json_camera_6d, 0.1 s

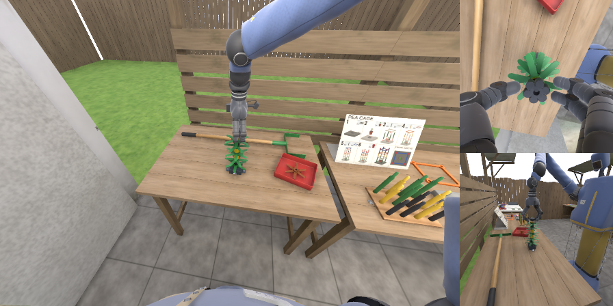R 35 -85 718, 0 73 68, 7 68 -73, 56, tips 0 -40 165, 15 39 166, -15 38 166. Base. Head 1 43. Camera 688, 0 -73 -69
{"arm": {"position": [0.035, -0.085, 0.718], "rotation": [0.997, -0.050, 0.051, 0.071, 0.677, -0.732], "gripper": 0.056, "thumb": [0.000, -0.040, 0.165], "index": [0.015, 0.039, 0.166], "middle": [-0.015, 0.038, 0.166]}, "base": [0.000, 0.000, 0.000], "head": [0.022, 0.750]}

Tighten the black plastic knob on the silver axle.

{"arm": {"position": [0.035, -0.086, 0.717], "rotation": [0.870, -0.335, 0.362, 0.493, 0.588, -0.641], "gripper": 0.056, "thumb": [0.000, -0.040, 0.165], "index": [0.015, 0.039, 0.166], "middle": [-0.015, 0.038, 0.166]}, "base": [0.000, 0.000, 0.000], "head": [0.020, 0.751]}
